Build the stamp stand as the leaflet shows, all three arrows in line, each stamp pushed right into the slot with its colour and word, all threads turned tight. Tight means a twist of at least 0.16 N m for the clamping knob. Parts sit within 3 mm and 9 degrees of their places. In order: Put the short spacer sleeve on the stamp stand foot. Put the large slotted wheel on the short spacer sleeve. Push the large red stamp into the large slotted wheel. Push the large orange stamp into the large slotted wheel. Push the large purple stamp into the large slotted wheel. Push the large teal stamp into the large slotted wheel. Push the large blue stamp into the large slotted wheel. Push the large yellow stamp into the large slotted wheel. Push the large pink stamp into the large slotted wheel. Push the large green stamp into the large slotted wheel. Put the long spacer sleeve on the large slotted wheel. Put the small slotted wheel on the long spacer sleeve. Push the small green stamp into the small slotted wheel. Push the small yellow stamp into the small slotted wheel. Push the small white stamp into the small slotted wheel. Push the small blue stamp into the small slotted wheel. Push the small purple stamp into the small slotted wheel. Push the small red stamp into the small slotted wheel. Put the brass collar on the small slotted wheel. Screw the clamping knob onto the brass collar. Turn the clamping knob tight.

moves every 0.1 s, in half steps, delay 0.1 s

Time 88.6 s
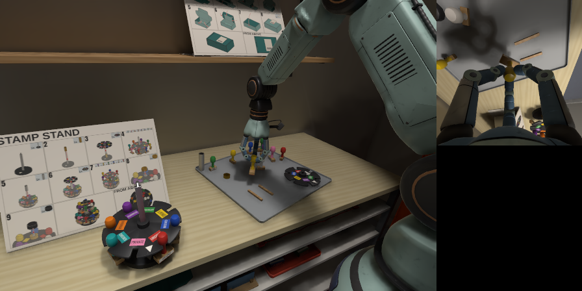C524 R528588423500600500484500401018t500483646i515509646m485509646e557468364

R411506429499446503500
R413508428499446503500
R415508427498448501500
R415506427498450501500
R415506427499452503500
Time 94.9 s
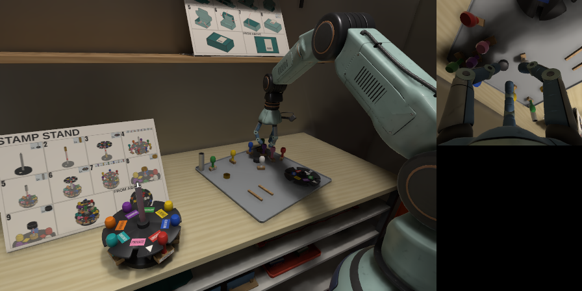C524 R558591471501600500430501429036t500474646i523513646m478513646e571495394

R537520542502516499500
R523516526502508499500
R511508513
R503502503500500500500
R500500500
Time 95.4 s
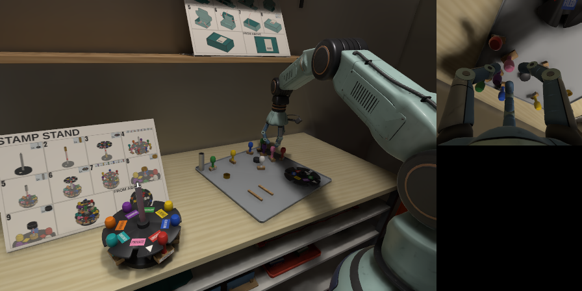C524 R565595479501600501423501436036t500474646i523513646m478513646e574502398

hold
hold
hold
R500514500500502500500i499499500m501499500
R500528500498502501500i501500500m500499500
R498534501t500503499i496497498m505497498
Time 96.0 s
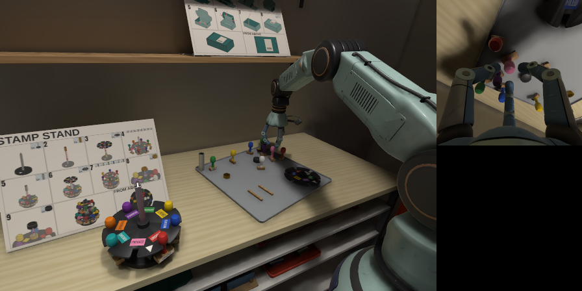C524 R565598479501600500422501437035t500474646i522513646m478512646e574504399

R500530500t500502500i498499500m501499500
R500518500t500503499i495498498m505498498
Rt500507497i491495496m509495496
Rt500501500i499499500m502499500
Rt500503499i497498499m504498499
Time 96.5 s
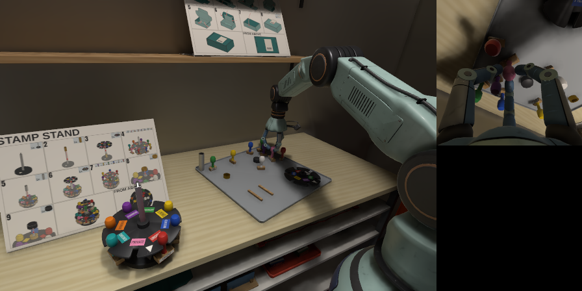C524 R565602479501600500422501437022t500479645i516509644m485509644e574507400

Rt500506498i492496497m508496497
Rt500509497i489494495m511494495
hold
Rt500508497
hold
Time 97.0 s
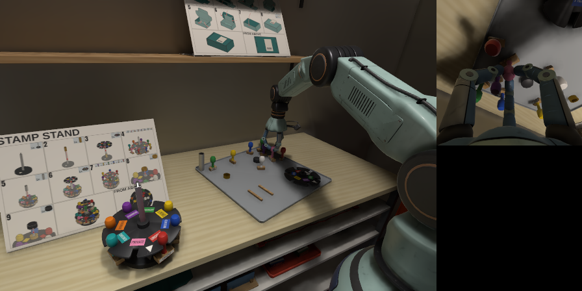C524 R565602479501600500422501437019t500481645i515509644m486508644e574507400

Rm509494495
R499498498i491494496
R498486494
R493470488
R484454468
R475444445
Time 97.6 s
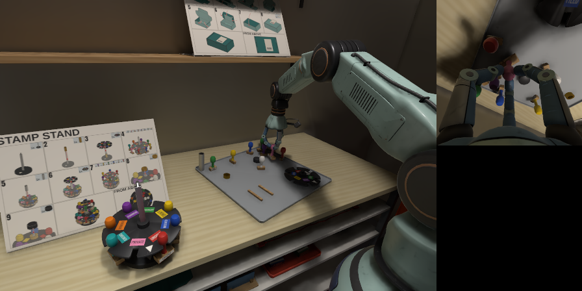C524 R563596476501600500422501437019t500481645i515509644m486508644e573500396

R468442431498496501500
R462446422498492501500
R458450411500486500500
R452452403500482500500
R451458399497480499500
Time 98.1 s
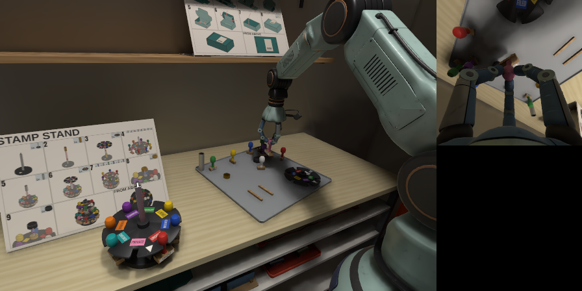C524 R553582453500600501429501430019t500481645i515509644m486508644e569476379

R451464399497476499500
R448468398498474501500
R448472396498472501500
R448478396498472501500
R446482396498470501500
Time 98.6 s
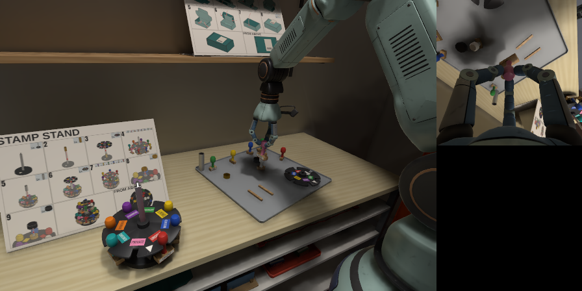C524 R539574425500600501448501415019t500481645i515509644m486508644e566461359

R443484395498468501500
R443488395498468501500
R443490395498468501500
R443492395498466501500
R441496396498466501500
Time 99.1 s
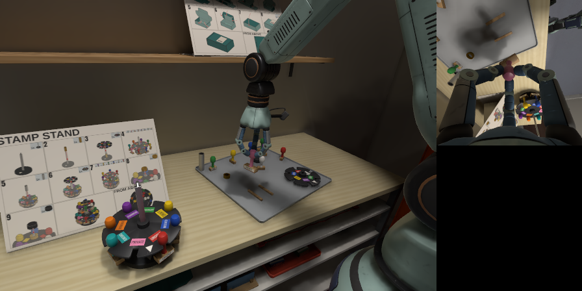C524 R523570396500600501476501403019t500481645i515509644m486508644e565454342

R440498397498466501500
R436500398498466501500
R436504398498468501500
R434506399498468501500
R433506401496468501500
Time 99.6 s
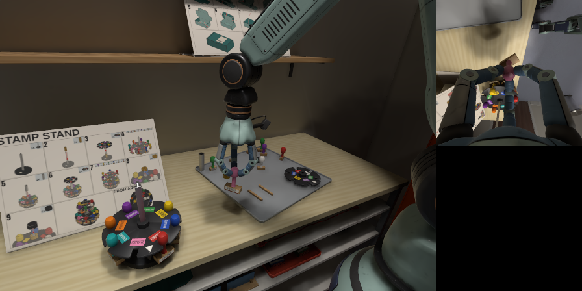C524 R506571368500600501508501400019t500481645i515509644m486508644e563452332

R429508403496468501500
R426512406498470501500
R422516407498472501500
R419518411498474501500
R415522417499474503500
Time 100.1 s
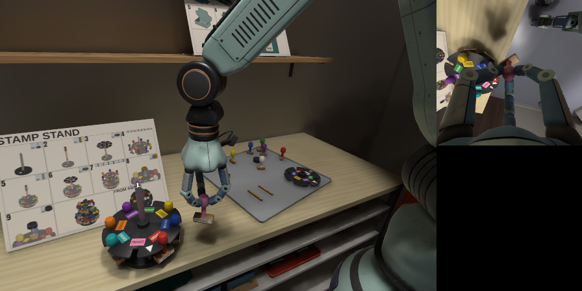C524 R487574342501600501535500406019t500481645i515509644m486508644e551456328

R410526421499476503500
R407532430498480501500
R406540439498482501500
R419544460499488503500
R430546479499492503500
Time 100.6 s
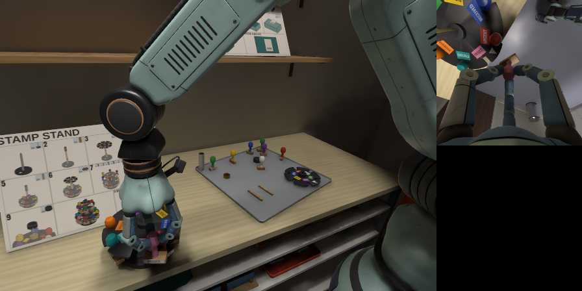C524 R463583324500600500551500414019t500481645i515509644m486508644e531467322

R448548498
R462550512
R477540519
R490528519
R497514510
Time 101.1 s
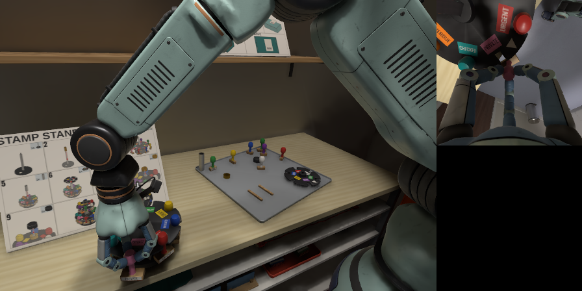C524 R454595327500600500553500415019t500481645i515509644m486508644e521476324

hold
R500500500
hold
hold
R501498504504498499500
R501498508508498499500
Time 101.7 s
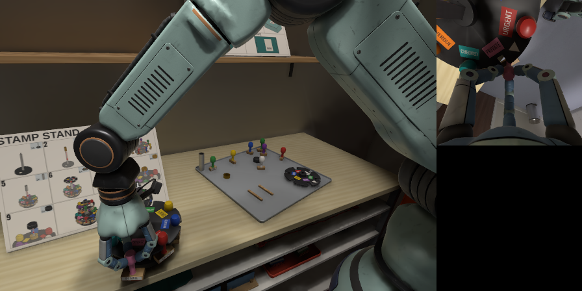C524 R454595327500600501553501415019t500481645i515509644m486508644e521476324

R499500515
R498500524
R498502524
R499504520t500506497i493495496m506496497
Rt500502499i497498499m502499499
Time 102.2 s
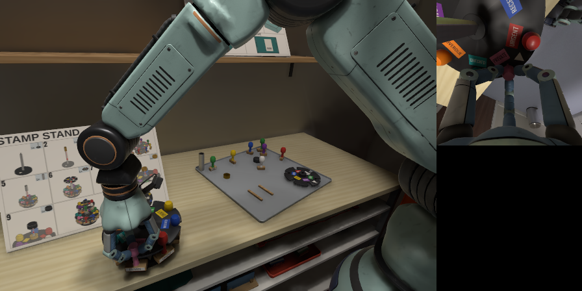C524 R454595333500600503553503415019t500481645i515509644m486508644e520477326

R499500503t500499500i501501500m499501500
Rt500497500i503502500m497502500
Rm498501500
hold
Rt500499501i503501501m497502501
Rt500498501i503502501m496502501
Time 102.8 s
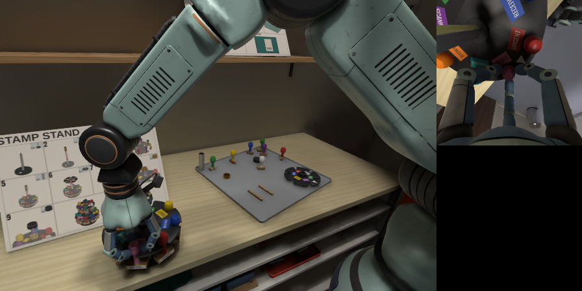C524 R454595333500600503553503415026t500477645i518511644m483510645e520477326

Rt500497501i504502502m496502502
Rm497502502
Rm498501501
hold
Rm499501500
R500498500
R504486500
R511472502
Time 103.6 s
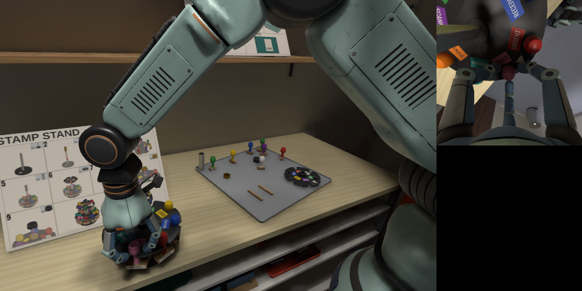C524 R454595333500600503553503415035t500475646i522513646m478513647e521476326

R530460506502500499500
R551454515502502499500
R572454533502506499500
R587460550502508499500
R586474570502508499500
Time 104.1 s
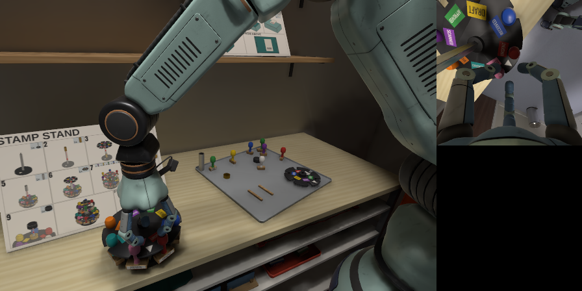C524 R467584338500600505551504414035t500475646i522513646m478513647e536464328

R577490586502510499500
R563504598504510500500
R554512604504512500500
R548514606504514500500
R548516610506514500500
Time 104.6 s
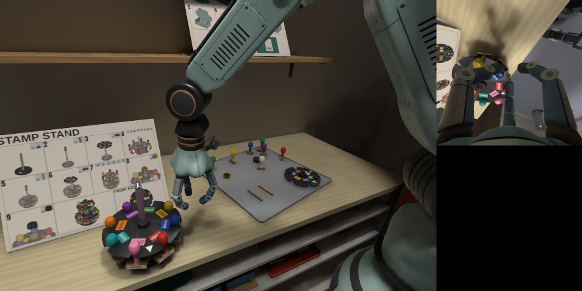C524 R486583364499600507542507409035t500475646i522512646m478513647e545461337

R547516608506512500500
R547514608504514500500
R545512609505514502500
R547514608507514502500
R549512608507516502500
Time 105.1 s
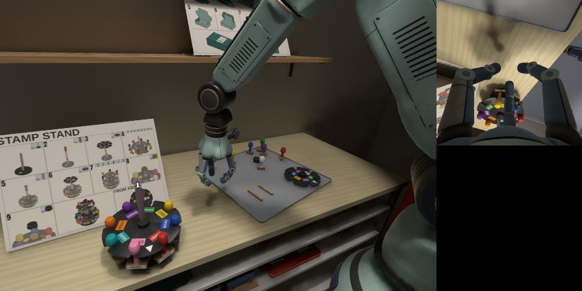C524 R499587394499599511530511405035t500475646i522512646m478513647e548464349

R551510607507516502500
R552508609507516502500
R552506609505516502500
R552506604506514504500
R554506604508514503500
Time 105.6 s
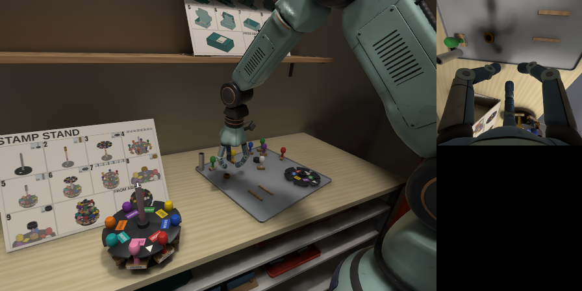C524 R514589423499599515515515402035t500475646i522512646m478513647e553469363

R555506605507516502500
R555504605505516502500
R557504605505514502500
R556504603505512502500
R556504603506512504500
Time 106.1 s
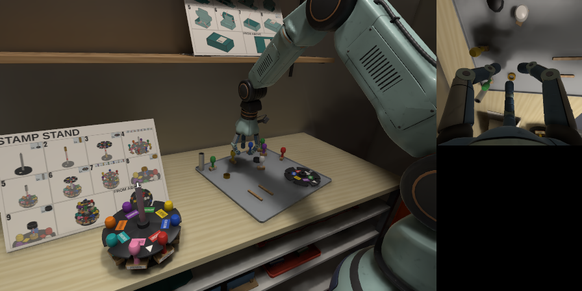C524 R529590452498598520501520402035t500475646i522512646m478513647e558479377

R557504605506512504500
R557504605505512502500
R559506604505512502500
R559506604505510502500
R555506601503508503500
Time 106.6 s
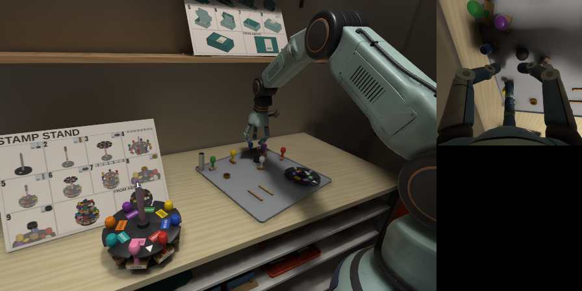C524 R545591481498597523489523403035t500475646i522512646m478513647e566495392

R549506590503508503500
R542508576
R529508553504502500500
R520508535
R511504517
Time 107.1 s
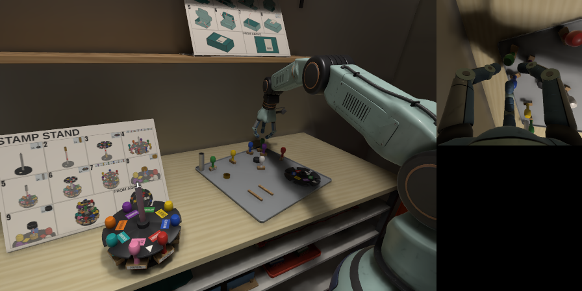C524 R556594501497597525484524404035t500475646i522512646m478513647e572516402

R502502506
hold
R498500501500502500500
R500500500
R500500500500500500500
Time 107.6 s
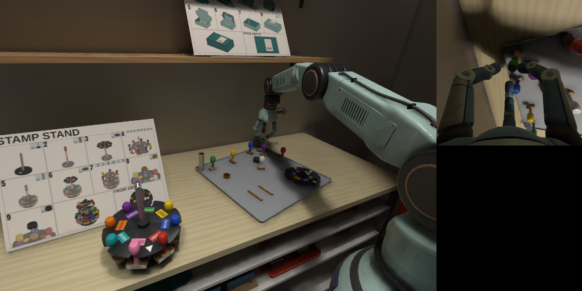C524 R557594503498597525483525405035t500475646i522512646m478513647e572517403

R500502500i499500500m501499500
R500514500498500501500i501500500m500499500
R500528500i500500501
R500534500499500503500t500503499i495497498m505497498
R500530500t500502501i499499500m501500500
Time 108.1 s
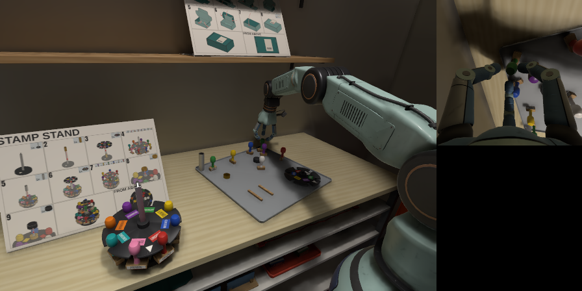C524 R557599503497597524483523404033t500475646i521512647m479512646e572520404

R500518500t500503499i495497498m505497498
Rt500499501i501501501m499501501
Rt500499501
Rt500503501i498499501m502499501
Rt500505500i496498500
Rt500506500m504498500
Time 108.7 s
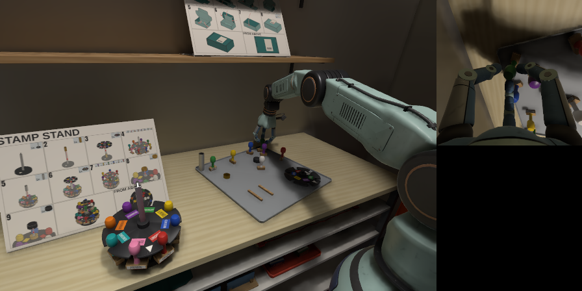C524 R557601503496597524483523404027t500478647i518511647m481511647e572522404

Rt500505500i496498500m504498500
Rt500503499i497498499m503498499
Rt500506496i491494495m509495495
Rt500510494i486491492m514492492
Rt500511495i486492492m514492492
